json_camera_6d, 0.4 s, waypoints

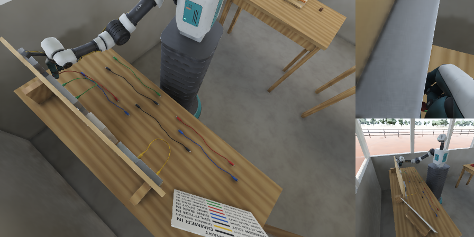R -673 -223 931, -17 77 62, -64 -56 52, 1, tips 15 36 106, 18 57 108, 6 45 62, -11 43 56, -22 42 51. Base. Camera 1009, 11 -38 -92
{"arm": {"position": [-0.673, -0.223, 0.931], "rotation": [-0.748, 0.311, -0.586, -0.643, -0.560, 0.523], "gripper": 0.001, "thumb": [0.015, 0.036, 0.106], "index": [0.018, 0.057, 0.108], "middle": [0.006, 0.045, 0.062], "ring": [-0.011, 0.043, 0.056], "little": [-0.022, 0.042, 0.051]}, "base": [0.000, 0.000, 0.000]}

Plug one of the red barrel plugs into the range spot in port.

{"arm": {"position": [-0.672, -0.226, 0.932], "rotation": [-0.679, 0.366, -0.637, -0.722, -0.489, 0.489], "gripper": 0.000, "thumb": [0.021, 0.058, 0.092], "index": [0.024, 0.036, 0.092], "middle": [0.006, 0.044, 0.063], "ring": [-0.011, 0.043, 0.056], "little": [-0.021, 0.041, 0.051]}, "base": [0.000, 0.000, 0.001]}
